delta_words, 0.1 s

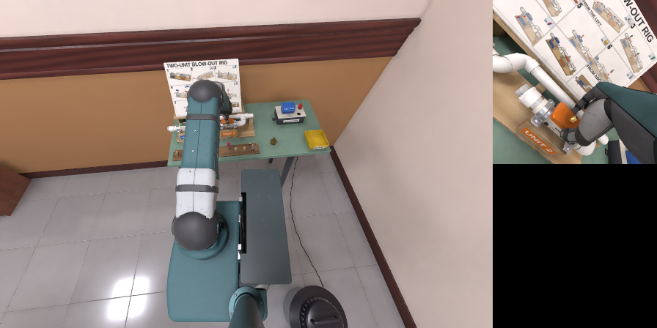R -113 775 801, 9 99 4, -10 -3 99, 22, tips 15 20 124, 15 69 125, 7 45 62. Base. Head -90 58. Camera 912, 0 85 53, 100 0 0

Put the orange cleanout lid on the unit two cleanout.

R down 1 tipaway 0 close 14t500501500i501500500m500500500 B500500500
